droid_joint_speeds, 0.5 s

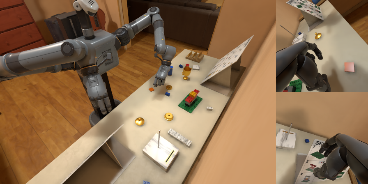R joints 116 90 -88 111 -94 86 -113, 514 -224 1066, 1 0 -100, 91 -40 1, 44, tips 17 17 123, 26 77 124, 6 77 125, -13 40 66. L joints 87 103 -94 133 120 -41 -38, 445 217 846, -1 0 -100, -33 94 0, 27, tips 18 -17 108, 27 -76 109, 6 -44 75, -13 -40 67. Torso joints 519. Base. Camera 903 -375 1512, -54 46 -70, 69 72 -6

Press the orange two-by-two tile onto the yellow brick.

[0.00, 0.00, 0.00, 0.00, 0.00, 0.00, 0.00, 0.54, 0.000, 0.000, 0.000, 0.000, 0.000, 0.000, 0.000, 0.000, 0.000, 0.000, 0.000, 0.000, 0.08, -0.05, -0.16, 0.08, 0.28, -0.18, -0.74, 0.73, 0.000, 0.000, 0.000, 0.000, 0.000, 0.000, 0.000, 0.000, 0.000, 0.000, 0.000, 0.000, 0.000, 0.000, 0.000, 0.000]
